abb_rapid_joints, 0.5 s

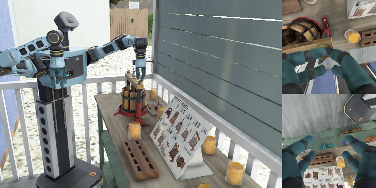R joints 134 72 -102 108 -67 114 91, 391 -328 390, 0 0 -100, -62 79 0, 57, tips 19 -37 131, 19 37 132, -19 36 131, -19 -36 131. L joints 119 18 -110 61 -63 94 -14, 573 132 332, 2 2 -100, 59 -80 0, 0, tips 5 -3 133, 19 -13 106, -19 -12 106, -19 13 106. Torso joints 712. Base. Camera 1301 -1067 742, -49 81 -34, 85 52 2
T_ROB_R: MoveAbsJ [134.3,71.8,-101.7,107.6,-66.8,114.2,91.3], vmax, fine, tool0;
T_ROB_R: g_MoveTo 57.2;
T_ROB_R: Set_thumb [18.6,-36.6,131.2];
T_ROB_R: Set_index [18.6,36.8,131.5];
T_ROB_R: Set_middle [-18.6,36.0,130.9];
T_ROB_R: Set_ring [-18.6,-36.2,130.7];
T_ROB_L: MoveAbsJ [118.6,17.7,-110.2,61.1,-63.1,94.1,-14.1], vmax, fine, tool0;
T_ROB_L: g_MoveTo 0.0;
T_ROB_L: Set_thumb [4.8,-3.1,133.1];
T_ROB_L: Set_index [18.6,-13.0,105.5];
T_ROB_L: Set_middle [-18.6,-12.5,105.5];
T_ROB_L: Set_ring [-18.6,12.7,105.5];
Set_torso [712.4];
Set_base [0.0,0.0,0.0];

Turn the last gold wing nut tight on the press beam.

T_ROB_R: MoveAbsJ [134.1,70.9,-101.8,107.1,-66.7,113.9,91.5], vmax, fine, tool0;
T_ROB_R: g_MoveTo 56.8;
T_ROB_R: Set_thumb [18.6,-36.4,131.2];
T_ROB_R: Set_index [18.6,36.9,131.5];
T_ROB_R: Set_middle [-18.6,36.3,130.9];
T_ROB_R: Set_ring [-18.6,-36.6,130.7];
T_ROB_L: MoveAbsJ [118.5,14.8,-109.1,50.4,-62.1,99.2,-20.7], vmax, fine, tool0;
T_ROB_L: g_MoveTo 14.8;
T_ROB_L: Set_thumb [-8.2,16.5,129.4];
T_ROB_L: Set_index [18.6,-12.9,105.5];
T_ROB_L: Set_middle [-18.6,-11.7,105.8];
T_ROB_L: Set_ring [-18.6,12.0,105.8];
Set_base [-0.5,-0.5,-0.1];
